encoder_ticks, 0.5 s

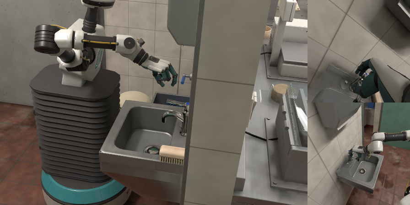R joints 21 129 112 -85 32 -136, 521 -320 305, 36 2 -93, 93 -9 36, 31, tips 15 24 124, 24 69 125, 6 70 125, -10 40 66, -21 39 60. Torso joints 164. Camera 711 -1674 1059, -15 84 -53, 98 20 3
2287,3511,3323,1082,2407,499,31,15,24,124,24,69,125,6,70,125,-10,40,66,-21,39,60,164

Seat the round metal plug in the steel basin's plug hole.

1987,3650,3206,1186,2229,280,32,15,23,124,24,69,125,6,70,125,-10,40,66,-21,39,60,164
